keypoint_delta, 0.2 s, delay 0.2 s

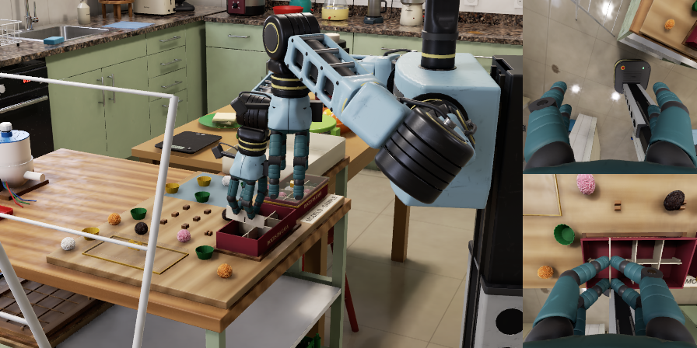R -32 604 1490, -10 99 5, 45 0 89, 0, tips 18 -7 131, 19 7 131, -19 7 131, -19 -7 131. L 46 395 1115, 0 100 0, 11 0 99, 112, tips 19 66 131, 19 -66 131, -19 -66 131, -19 66 131. Base. Camera 708, 0 33 94, 100 0 0

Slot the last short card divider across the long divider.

R504502498501501499501501499t500504499i500494498m500495498r500505498 L500500500500500501500500501 B500500500
